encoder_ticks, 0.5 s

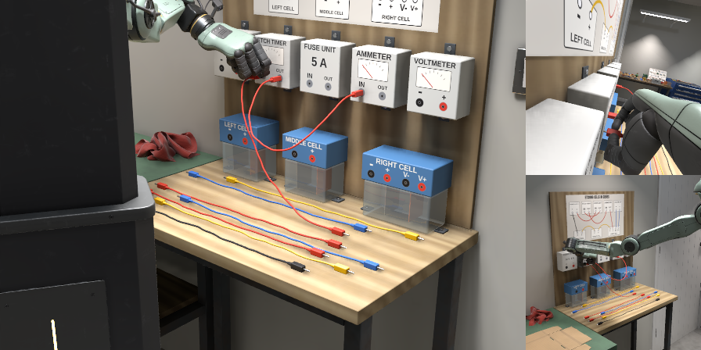R joints 26 59 35 -54 -104 128, 622 -478 261, 1 -47 -88, -89 -40 20, 0, tips 22 42 128, 25 68 130, 8 54 76, -13 52 67. Torso joints 757. Base. Camera -955 -41 592, 91 -26 -33, -27 -96 0
2338,2719,2442,1430,860,3499,0,22,42,128,25,68,130,8,54,76,-13,52,67,757,0,0,2048

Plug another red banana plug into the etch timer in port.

2344,2754,2369,1437,892,3524,0,27,68,113,31,42,111,8,54,76,-13,52,67,758,0,0,2048
